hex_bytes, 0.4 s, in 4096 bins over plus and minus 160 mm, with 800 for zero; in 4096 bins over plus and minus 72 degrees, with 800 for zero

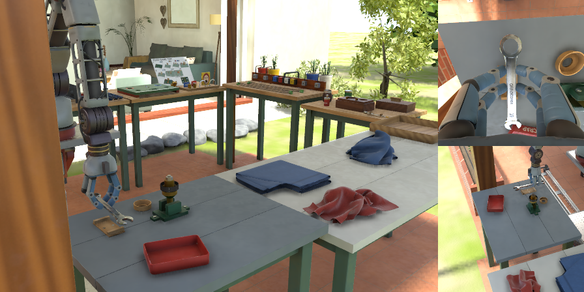R -346 524 1162, 0 100 -1, 78 0 62, 12, tips 18 -13 146, 18 15 146, -18 15 146, -18 -14 146. Camera 590, 0 29 96, 100 0 0

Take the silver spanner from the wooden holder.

982BAB5C07F57FF887FFF800800800800800800800800800800800800
